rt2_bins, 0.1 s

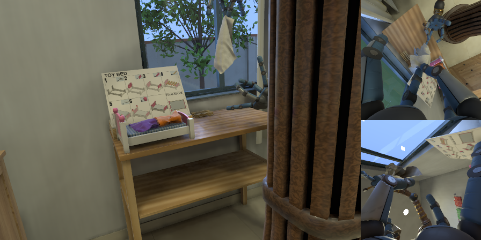R 545 -181 983, 59 59 55, -63 76 -15, 50, tips 0 -35 179, 146 0 158, 0 35 179, -146 0 157. L 653 -188 1316, 0 0 -100, -97 -23 0, 0, tips 0 12 182, 115 0 177, -1 -7 182, -115 0 177. Base. Camera -446 514 1144, 90 -34 -26, -37 -92 -8

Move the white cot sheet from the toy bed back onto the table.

0 129 129 128 130 128 129 190 128 128 128 128 128 128 128 128 128 128 128 128 128 128 128 128 128 128 255 128 128 128 128 128 128 128 128 128 128 128 128 128 128 128
